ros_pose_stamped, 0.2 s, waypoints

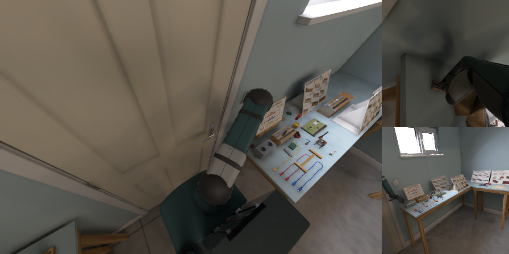R 304 -536 22, -13 -31 -94, 68 -72 15, 0, tips 21 44 80, 18 45 124, 6 44 75. Base. Camera 3 133 858, 53 -34 -78, -54 -84 0
pose: {position: {x: 0.3036, y: -0.5357, z: 0.0222}, orientation: {x: 0.919, y: 0.355, z: -0.117, w: 0.126}}
gripper: {position: 0.0000}
thumb: {thumb_x: 0.0208, thumb_y: 0.0439, thumb_z: 0.0804}
index: {index_x: 0.0176, index_y: 0.0451, index_z: 0.1236}
middle: {middle_x: 0.0058, middle_y: 0.0437, middle_z: 0.0748}
base: {forward: 0.0000, left: 0.0000, turn_left: 0.000}

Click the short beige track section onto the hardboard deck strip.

pose: {position: {x: 0.3035, y: -0.5352, z: 0.0180}, orientation: {x: 0.919, y: 0.356, z: -0.118, w: 0.123}}
thumb: {thumb_x: 0.0215, thumb_y: 0.0446, thumb_z: 0.0799}
index: {index_x: 0.0172, index_y: 0.0450, index_z: 0.1235}
middle: {middle_x: 0.0058, middle_y: 0.0437, middle_z: 0.0747}
